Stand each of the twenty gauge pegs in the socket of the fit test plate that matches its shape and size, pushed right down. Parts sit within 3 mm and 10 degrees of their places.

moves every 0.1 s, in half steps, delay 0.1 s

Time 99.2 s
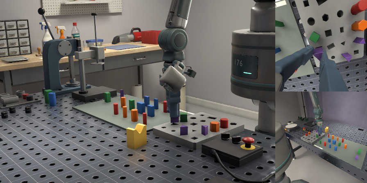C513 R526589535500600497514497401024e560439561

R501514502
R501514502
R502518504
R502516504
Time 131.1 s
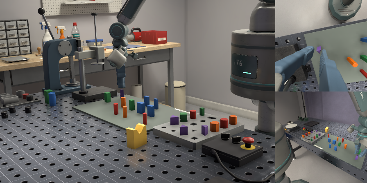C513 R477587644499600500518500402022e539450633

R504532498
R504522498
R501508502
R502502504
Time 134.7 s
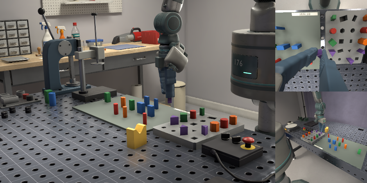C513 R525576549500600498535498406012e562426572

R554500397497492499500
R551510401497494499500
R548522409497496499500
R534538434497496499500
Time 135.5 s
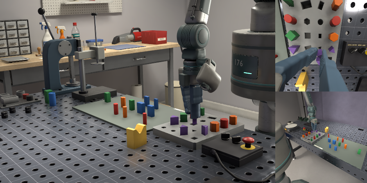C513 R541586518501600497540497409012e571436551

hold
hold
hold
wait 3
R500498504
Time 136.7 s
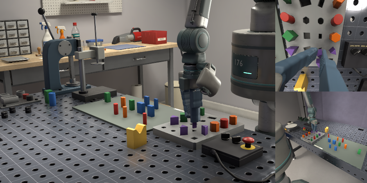C513 R541588518501600497541497409012e570438550

R501514502
R501514502
R501514502
R501514502
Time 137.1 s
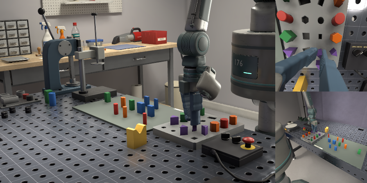C513 R541591518501600497541497409012e569440549

R502516504
R502516504
R502510504
hold
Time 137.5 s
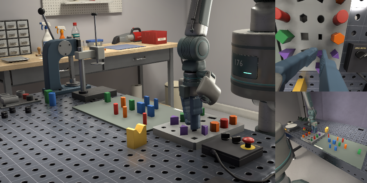C513 R541594518501600497541497409012e568443548

hold
R502502504500500500510
R502502504500500500507
hold
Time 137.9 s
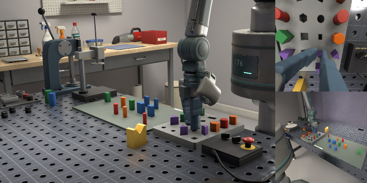C513 R541594518500600497541497409012e568443548

hold
R501494502
R502490499
R503480496
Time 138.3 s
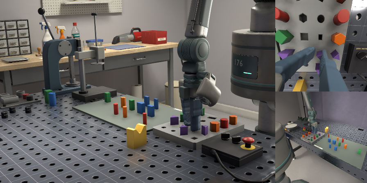C513 R541595518500600497540497409019e568444548

R502466499
R501448502
R500432504
R487430515500502500508
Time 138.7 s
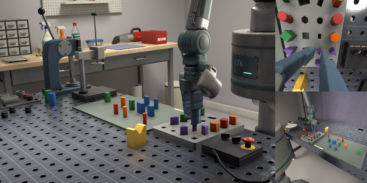C513 R541587517500600496541497409019e570439549

R463440538500504500500
R438460560502506499500
R425478573502508499500
R423490579502510499500
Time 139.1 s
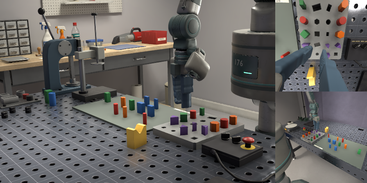C513 R533577526500600497538497407027e569430557

R423496579501510502500
R423498579501510502500
R421498580503510501500
R419496579503508501500
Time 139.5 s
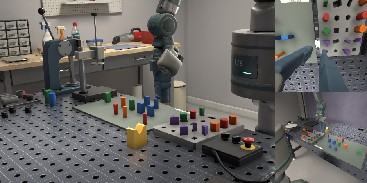C513 R517577541500600497531497405027e560431568

R420498578503508501500
R422498577501508502500
R422498577501510502500
R422496577501510502500
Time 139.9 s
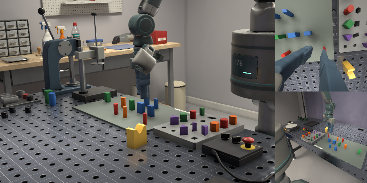C513 R500577557500600498525498403027e552434579

R423498579503510501500
R424502576503508501500
R425506573501508502500
R434516564501508502500
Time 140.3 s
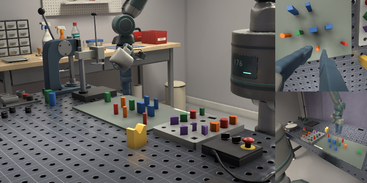C513 R482577574500600499518499402027e544442592

R450526552501508502500
R470532533
R486528516
R496518504
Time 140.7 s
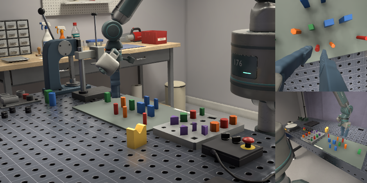C513 R474583582500600499515499401027e540449596

R502508499
R504500498501500502500
hold
hold
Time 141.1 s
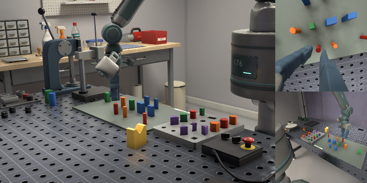C513 R473585583499600499515500401027e539452596

hold
hold
R504496498
R504496496
R504496496
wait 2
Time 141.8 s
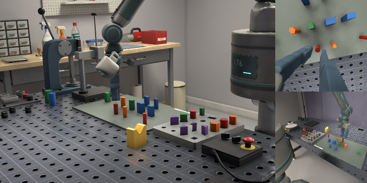C513 R474585582499600499515500401027e539451596

R503508501
R502520499
R502532499
R502536499
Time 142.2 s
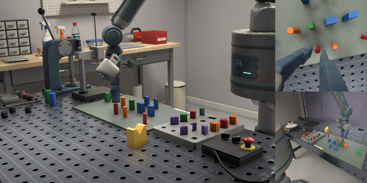C513 R474587582499600499515500401027e539453596

R503532501
R503522501
R504510503
R502502504
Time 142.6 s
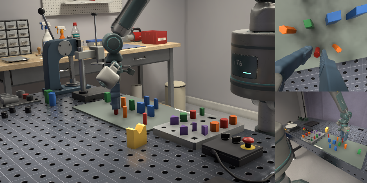C513 R473594582499600500515500401027e537459596

hold
hold
R504496500500500500473
hold
hold
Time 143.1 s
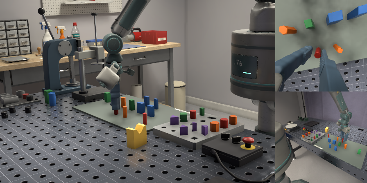C513 R473594583499600499515500401027e537459596

R502498499
hold
hold
R504496498
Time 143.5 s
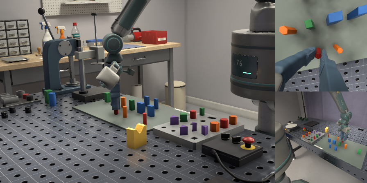C513 R473594583499600499515500401016e537459596

R504482498
R502466499
R502448499
R508440498
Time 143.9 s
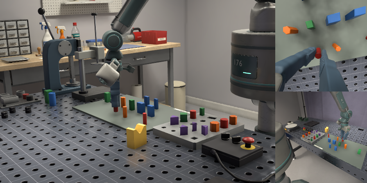C513 R473590583499600499515500401016e538456596

R526434485500506500500
R552434470500512500500
R576450455500514500500
R592472447499514498500
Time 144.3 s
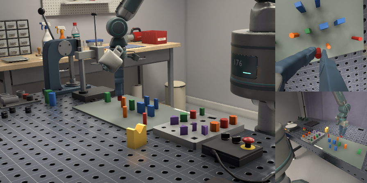C513 R480578579498600499510499400016e542444595

R599492444501516497500
R598496442499518498500
R598498442499516498500
R598496442499516498500
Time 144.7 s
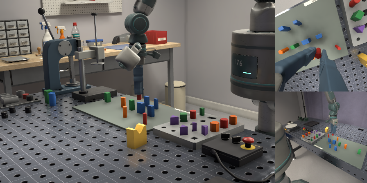C513 R499576567499600499498499400016e550434587

R599498444499516498500
R597496445497516499500
R597498445497516499500
R597496443498516501500
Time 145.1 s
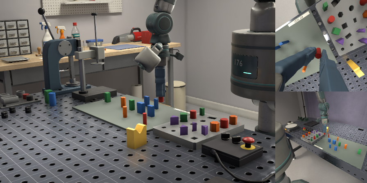C513 R519576556499600498487498401016e557427578

R597498443500516500500
R597496445499516498500
R597498445499516498500
R596500445497516499500
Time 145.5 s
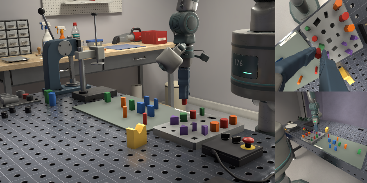C513 R538576544498600498475498403016e567424567

R592512447497516499500
R584524453497514499500
R560540468500510500500
R533546481
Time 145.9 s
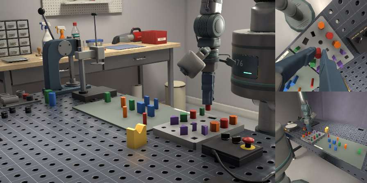C513 R556580533498600497465496406016e576424556

R513544496499502498500
R504530500
R502514504
hold
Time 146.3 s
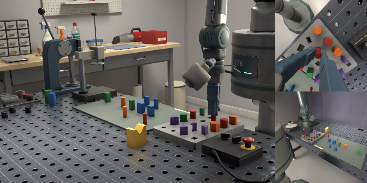C513 R559588531499600497464497407016e575431550

hold
hold
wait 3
R498498505
hold
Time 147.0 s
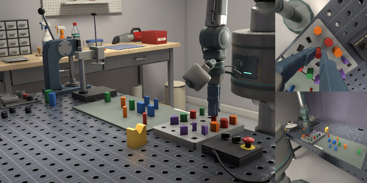C513 R559588531499600497464497407016e575431550

hold
hold
R501502502499500503500
R501508502498500505500
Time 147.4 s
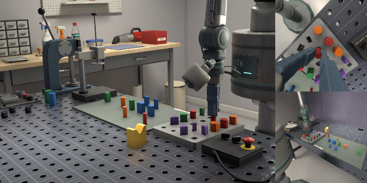C513 R559588532498600497464497407016e575431550

R504512503
R504514503
R501514502
R499516503
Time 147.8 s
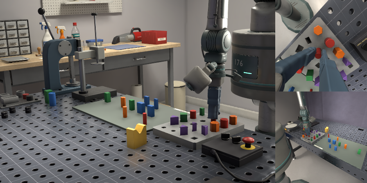C513 R559591532496600496464495407016e574434549

R501518502
R502516504
R501510502
hold
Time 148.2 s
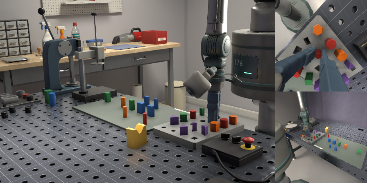C513 R559594532496600496464495407016e573437548

hold
R501504502500500500510
R501504502500500500507
hold
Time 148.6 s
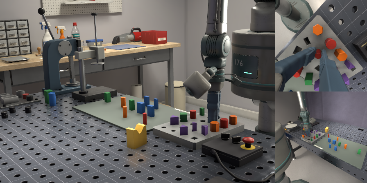C513 R559595532497600497464496407022e573437548

hold
hold
R501492502
R499486498
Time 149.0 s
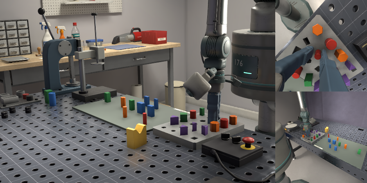C513 R559595532497600497464496407023e573438547

R499472498
R500458500
R501440502
R499432507500502500497
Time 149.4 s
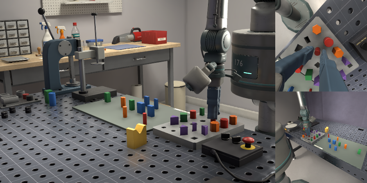C513 R558589531497600497464495407023e575434549

R480436532500506500500
R461448560500512500500
R443468582502516499500
R437486589502518499500
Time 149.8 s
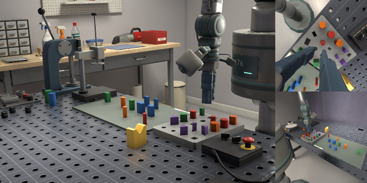C513 R553577539496600496459495409020e575423557

R436496595502518499500
R436498595502518499500
R436498595502518499500
R435498593502518499500
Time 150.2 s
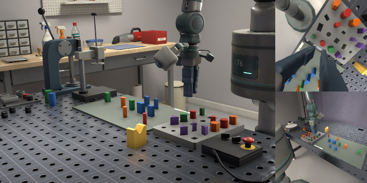C513 R540577557497600498447497415020e566421571

R435498593502518499500
R435498593502518499500
R435498593502518499500
R437498592502518499500
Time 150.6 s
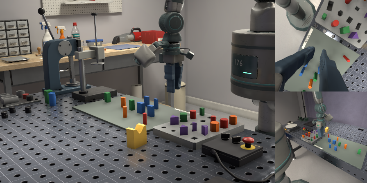C513 R526577576498600498437498423020e558422586

R437500592503520501500
R437500592503518501500
R437504589503518501500
R439510584500518500500
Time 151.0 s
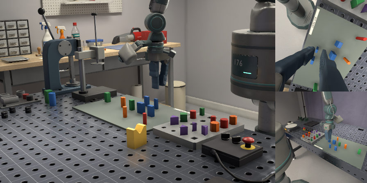C513 R513577595499600499427499431020e552425600

R452520569500514500500
R465530551503510501500
R482530527503506501500
R494526510
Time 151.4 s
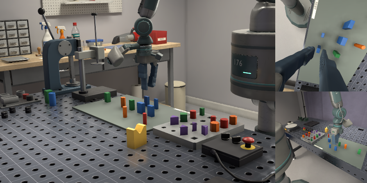C513 R503582608500600499421499439020e546431610

R499514503
hold
hold
hold
hold
